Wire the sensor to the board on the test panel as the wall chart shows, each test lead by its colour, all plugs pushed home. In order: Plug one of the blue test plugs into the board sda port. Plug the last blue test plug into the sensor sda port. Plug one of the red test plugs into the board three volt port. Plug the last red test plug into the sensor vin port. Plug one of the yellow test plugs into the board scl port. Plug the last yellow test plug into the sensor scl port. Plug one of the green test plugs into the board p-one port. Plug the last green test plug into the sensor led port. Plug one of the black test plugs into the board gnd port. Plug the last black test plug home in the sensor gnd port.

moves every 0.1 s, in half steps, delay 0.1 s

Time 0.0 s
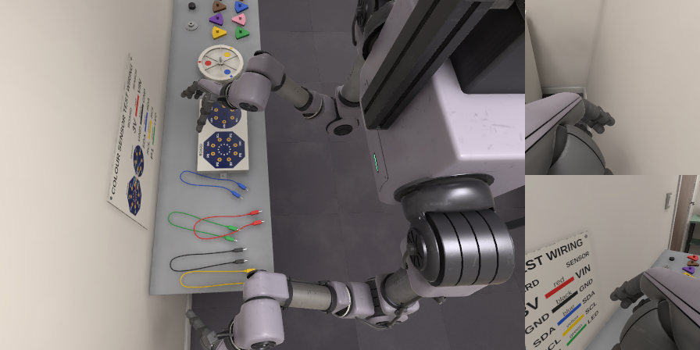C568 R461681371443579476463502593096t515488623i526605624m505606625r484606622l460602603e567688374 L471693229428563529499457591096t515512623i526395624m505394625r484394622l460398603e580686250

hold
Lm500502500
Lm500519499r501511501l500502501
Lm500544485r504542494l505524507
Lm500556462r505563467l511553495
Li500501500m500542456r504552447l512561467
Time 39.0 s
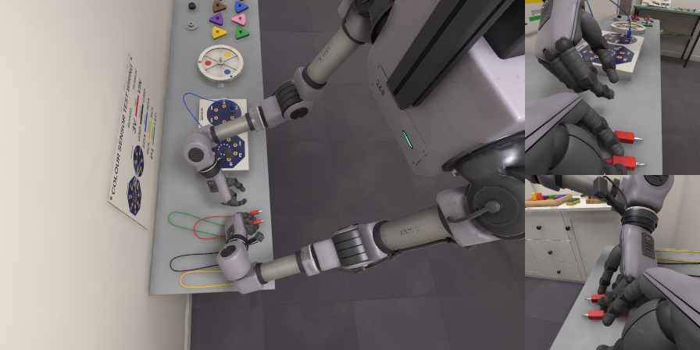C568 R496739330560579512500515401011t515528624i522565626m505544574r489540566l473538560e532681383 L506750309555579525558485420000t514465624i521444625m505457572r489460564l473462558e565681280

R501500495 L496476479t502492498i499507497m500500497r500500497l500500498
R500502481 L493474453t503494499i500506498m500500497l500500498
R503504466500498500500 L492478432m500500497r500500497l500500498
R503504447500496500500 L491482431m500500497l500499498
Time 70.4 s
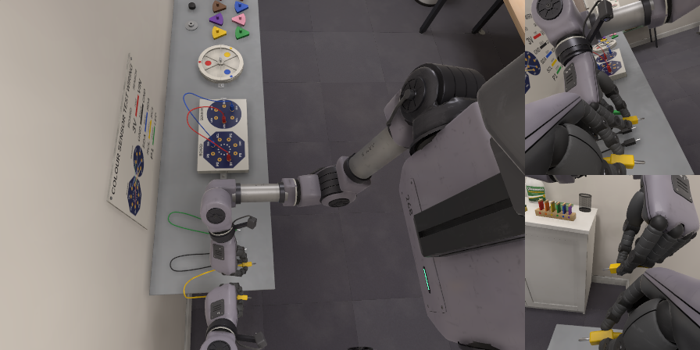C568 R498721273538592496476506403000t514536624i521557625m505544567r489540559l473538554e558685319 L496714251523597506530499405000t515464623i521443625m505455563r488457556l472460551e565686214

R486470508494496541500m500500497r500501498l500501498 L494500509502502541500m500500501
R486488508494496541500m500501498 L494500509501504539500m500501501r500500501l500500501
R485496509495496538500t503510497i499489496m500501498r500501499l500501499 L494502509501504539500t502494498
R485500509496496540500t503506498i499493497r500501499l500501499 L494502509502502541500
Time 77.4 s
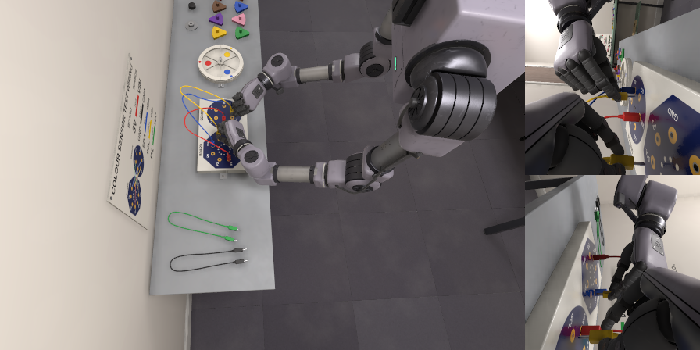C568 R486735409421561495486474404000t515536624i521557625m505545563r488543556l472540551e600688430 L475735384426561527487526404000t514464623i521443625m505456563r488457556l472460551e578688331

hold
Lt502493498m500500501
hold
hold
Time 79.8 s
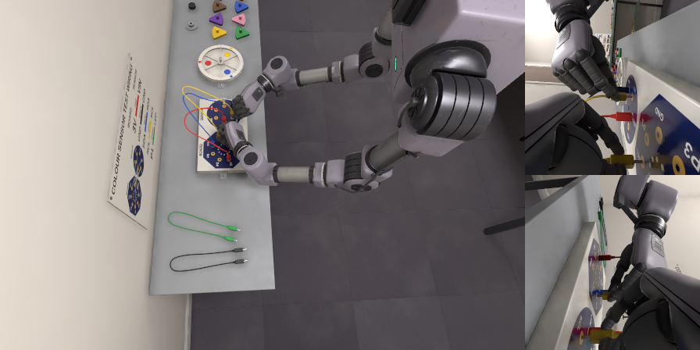C568 R486738408421561496486475404000t514536624i521557625m505545563r488543556l472540551e599688429 L475738384426561527487526404000t514464624i521443625m505456563r488457556l472460551e578688331

R500512507493500500500i498472485 L500512496503500498500t503489496i499512495
R500516507493500500500t507527487i498471484 L499516494506500499500t504486495i499515494
R501516506495500499500 L501516495506500499500t505484494i499518492
R501514506497500499500 L500514496503500498500t504481492i498521490
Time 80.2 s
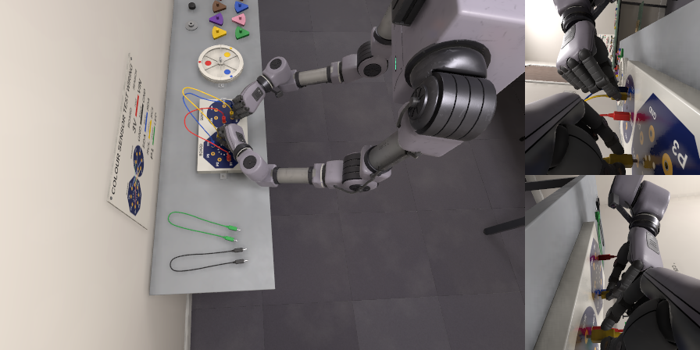C568 R486740409421561493486471405000t513538624i521557625m505545563r488543556l472540551e598688430 L475740383426561529487529405000t514463623i521443625m505456563r488457556l472460551e577688331

R501516506 L500516496t505479491i498524488
R501518506 L500516496t506477490i498527486
R501518506 L501516495t507477490i498528485
R501518506t509525489 L501514495
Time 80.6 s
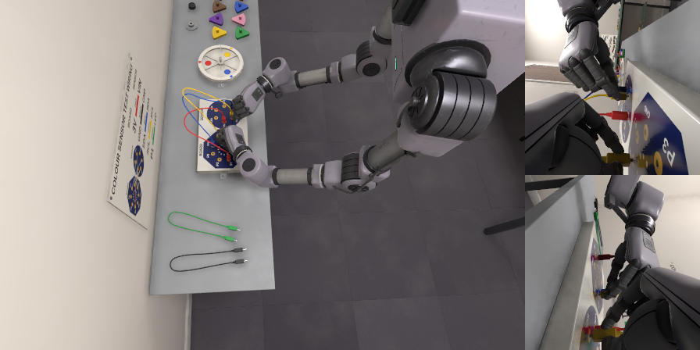C568 R486741409421561492486469406000t512539623i521558625m505545563r488543556l472540551e597688430 L475741383427561530487531406000t512461622i521442625m505456563r488457556l472460551e576687331

Rt506525488i498471485 L501516495
R502516503 L501516497
R500510500 L500512500t506478490
hold
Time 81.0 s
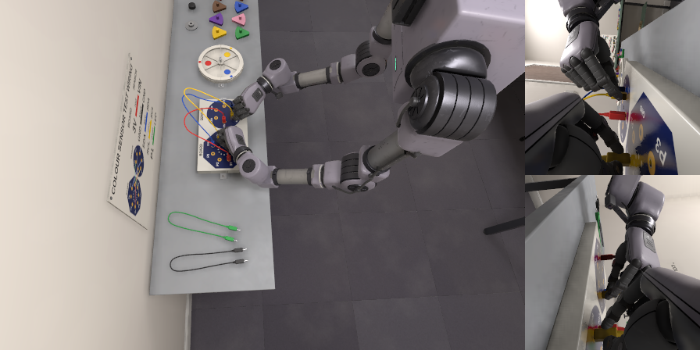C568 R486742409421561492486469406000t511540622i521558625m505545563r488543556l472540551e597688430 L475742383427561530487531406000t512460622i521442625m505456563r488457556l472460551e575687331

hold
hold
R500504500t504513496i499484494 L500504500t504488496i499515494
R500502500t500501500i500499500 L500502500t500501500i500501500
R500500500t500499500i500501500 L500500500i500499500
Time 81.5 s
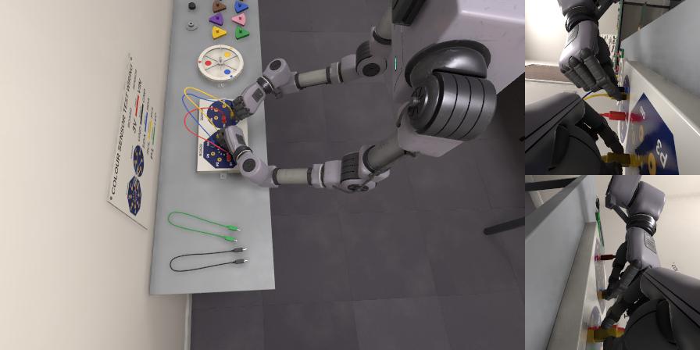C568 R486742409421561492486470406000t511539623i521558626m505545563r488543556l472540551e597688430 L475742383427561530487530406000t511461622i521442625m505456563r488457556l472460551e575687331

R503498501 L502498499
R514488501t500500499i500500499 L514488496t501500500i500500499
R528474500t500500499i500501500 L528476492t501501500i500500499
R538460500t501495500i501504500m500500501 L542464493t500505500i500496500m500500501
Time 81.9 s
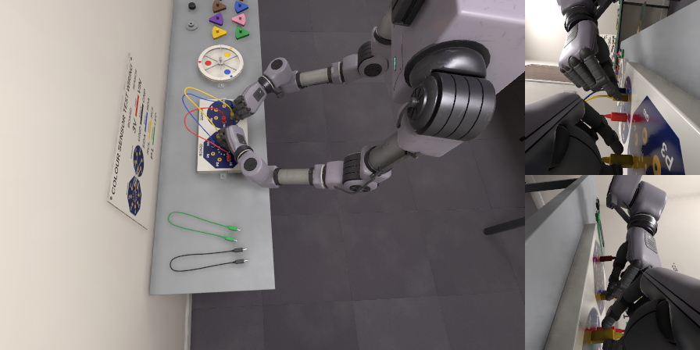C568 R488740409421561492486470406000t510538623i522560625m505545563r488543556l472540551e599688430 L477740383427561529487530405000t511462623i522440625m505456563r488457556l472460551e577688331

R538446500t502492501i500505500m500499505r500498504l500499504 L551454495t501507501m500501505r500502505l500501504
R532430502t503492502m500498507r500499505l501497505 L558442500t502507501m500502507r500503506
R530416503t503495501m500498508r500499505l501498506 L566432504t503505501m500501507r500502508l500501504
R524422502m500500506r500499506l500499504 L566434504t502503501m500500506l500501504
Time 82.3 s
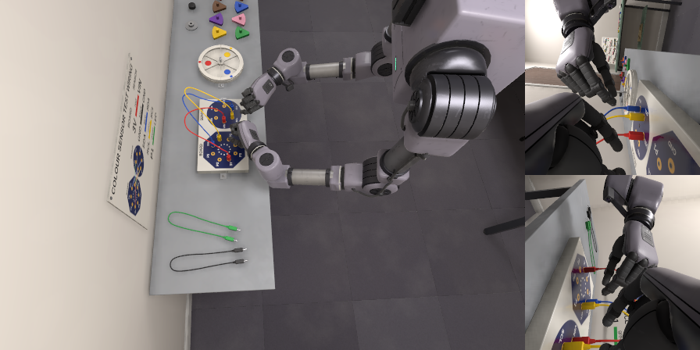C568 R495727409421562493486470406008t513531624i522564625m505543568r488541560l473538555e609687430 L488730382427562529487530405007t513469623i522436626m505457568r489460561l473461554e590688329

R517438501m500501504l500500503 L559442504m500499504r500500504l500501504
R510456501498500501500t501499500l500500502 L536462502l500501504
R510470501r500500502 L517480501m500500502
R514484501t501499501m500500501r500500501l500500501 Lm500500501
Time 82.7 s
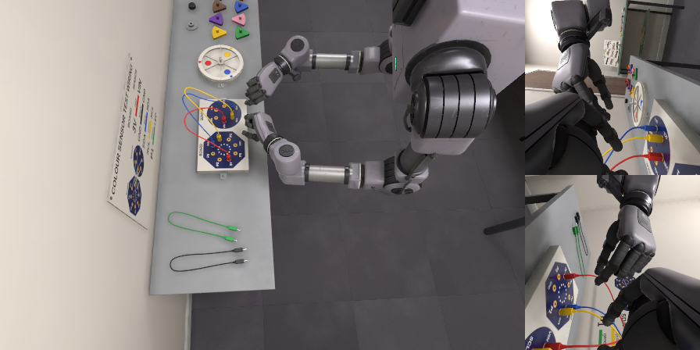C568 R499716410422562493485470406010t514529624i522565625m505544573r489540565l473538559e615686432 L498720382427562529487530405010t514471624i522436626m505456573r489460566l473462559e603685329

R522494501
R522500501
R514500501
R505500501 L500500500
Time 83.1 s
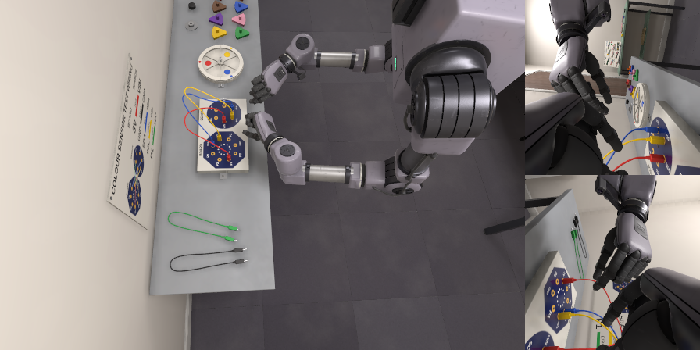C568 R503714410421561492486470406011t515528625i522565625m505544574r489540566l473538559e619685433 L499719382427561529487530405010t514471624i522436626m505457574r489460566l473462560e604685329

hold
hold
hold
B500501500
B501506500
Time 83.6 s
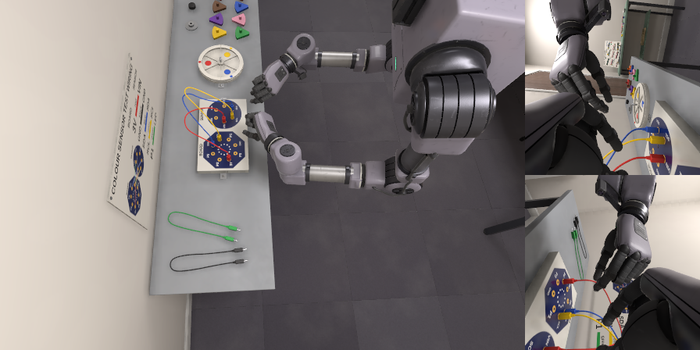C568 R503714410421561492486470406011t515528625i522565625m505544574r489540566l473538559e620685433 L499719382427561529487530405010t514471624i522436626m505457574r489460566l473462560e604685329

B503514499
B506524497
B508534496
B510543496
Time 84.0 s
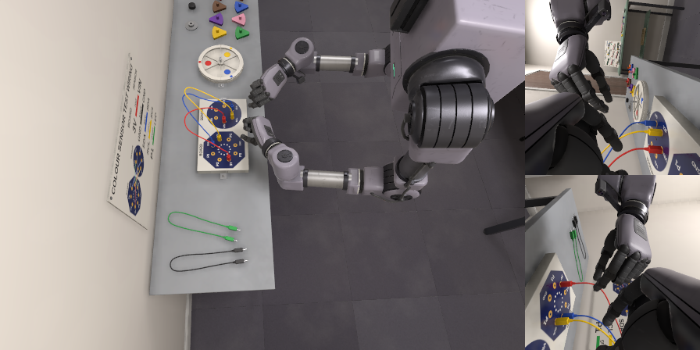C568 R501714404421561493485470406011t515528625i522565625m505544574r489540566l473538559e618685428 L496719377427561530487530406010t514471624i522436626m505457574r489460566l473462560e602685324

B511552495
B513559494
B514564493
B515567493
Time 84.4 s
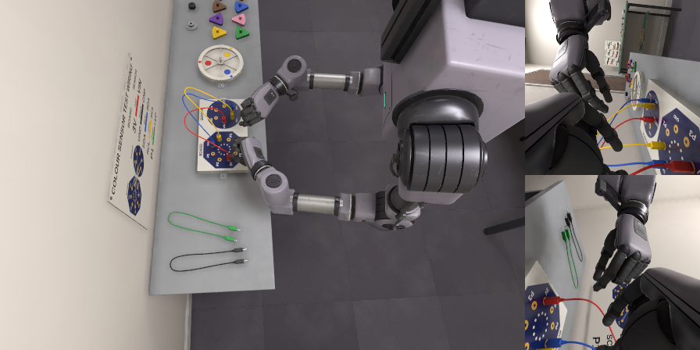C568 R493714384421561494484470406011t515528625i522565625m505544574r489540566l473538559e612685409 L488719357427561531485530406010t514471624i522436626m505457574r489460566l473462560e594685305

B516569493
B517571493
B516570493
B515566493
